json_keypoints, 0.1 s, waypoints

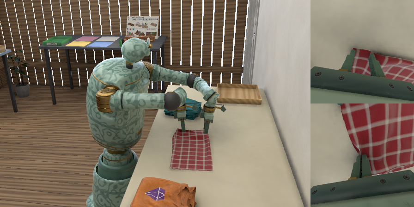R 395 98 15, 16 -9 -98, 29 -95 13, 2. L 520 126 21, -11 -2 -99, 30 -96 -2, 36. Base. Camera 857 -1534 919, -33 85 -40, 94 35 -3
{"right": {"points": [375.7, 108.6, 132.5, 392.0, 108.7, 13.1, 398.5, 88.0, 16.0]}, "left": {"points": [532.8, 128.2, 140.3, 528.4, 99.4, 20.5, 511.8, 152.9, 21.4]}, "base": [0.0, 0.0, 0.000]}

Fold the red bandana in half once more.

{"right": {"points": [376.3, 106.6, 129.6, 392.8, 107.5, 10.3, 398.7, 88.6, 12.7]}, "left": {"points": [531.7, 127.5, 138.4, 528.2, 99.8, 18.4, 512.2, 153.5, 19.6]}, "base": [0.1, -0.1, -0.001]}
